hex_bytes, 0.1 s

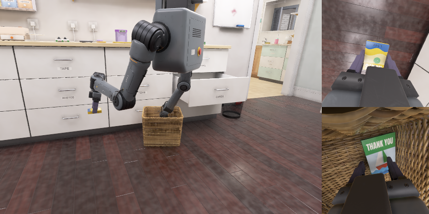R -35 785 1560, -34 94 -1, -94 -34 -3, 66. L -422 427 1219, -19 98 -7, -35 0 94, 59. Base. Camera 836, 1 31 95, 100 -2 0

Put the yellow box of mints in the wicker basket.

8028497318008008004D3800800800800800800793800800800
